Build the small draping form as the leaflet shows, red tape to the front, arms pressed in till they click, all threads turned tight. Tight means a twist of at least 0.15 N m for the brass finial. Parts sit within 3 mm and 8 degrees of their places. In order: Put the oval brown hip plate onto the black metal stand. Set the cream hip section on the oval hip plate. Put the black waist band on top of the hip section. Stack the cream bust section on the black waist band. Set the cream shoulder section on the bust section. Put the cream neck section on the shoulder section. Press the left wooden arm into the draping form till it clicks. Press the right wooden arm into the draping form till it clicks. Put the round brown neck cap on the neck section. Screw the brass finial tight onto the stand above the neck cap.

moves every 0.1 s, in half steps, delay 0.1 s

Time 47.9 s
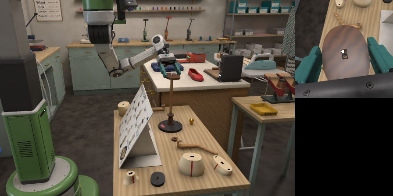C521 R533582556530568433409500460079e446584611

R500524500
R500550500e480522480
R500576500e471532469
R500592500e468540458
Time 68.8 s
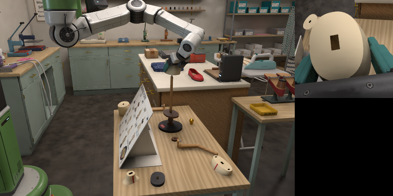C521 R532575561471568568592500540081e485499559

R497526499
R499518498
R500510500
hold
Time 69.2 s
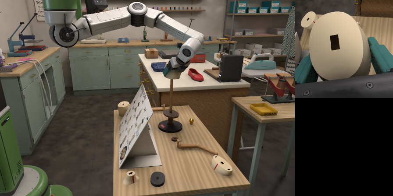C521 R531580561471568567592500540081e486502559

R500498500
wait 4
R498496501
hold
hold
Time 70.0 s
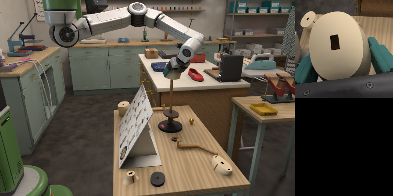C521 R531580561471568567592500540081e486502560

R500498500500500500500
hold
R500512500
R500536500
R498562501e510538494
R498582501e513550490
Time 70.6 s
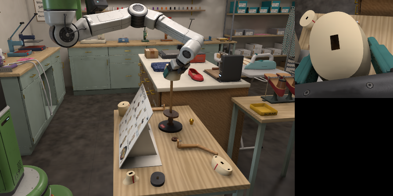C521 R531587561471568567592500540081e487507559

R498594501e515562486
R500598500e512568485
R500596500e509568485
R500596500
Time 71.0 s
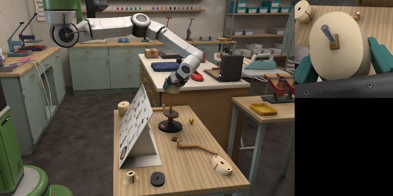C521 R531605561471568567592500540081e490521556

R500594500e502582485
R500592500e496584486
R498580501e497566480
R498562501e497550483
